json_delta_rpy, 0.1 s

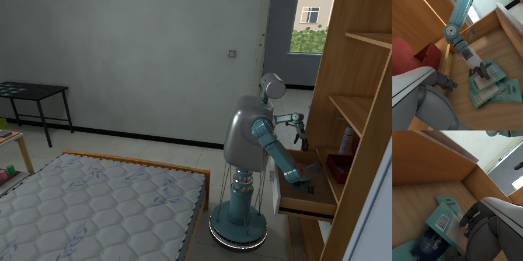R 391 25 28, -3 11 -99, -29 95 12, 27, tips 16 18 106, 16 76 108, 6 44 74. L 390 214 202, 0 0 -100, -47 88 0, 96, tips 15 12 123, 21 -106 124, 4 -106 125. Base. Camera -20 -1565 1118, -19 88 -44, 98 22 1

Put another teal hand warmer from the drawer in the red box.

{"right": {"position": {"x": -0.2, "y": -0.2, "z": -4.7}, "grip": 0.29}}
